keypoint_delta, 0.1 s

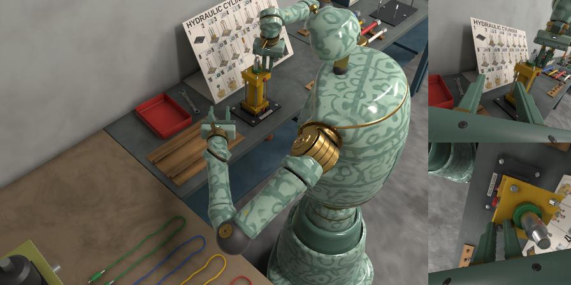R 166 1060 1366, 0 100 0, -96 0 27, 12. L -19 1036 1112, 5 3 100, 100 0 -5, 44. Base. Camera 1271, -3 73 68, 100 4 0

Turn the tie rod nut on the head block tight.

R500500501484501494517501505 L500500500 B500500500
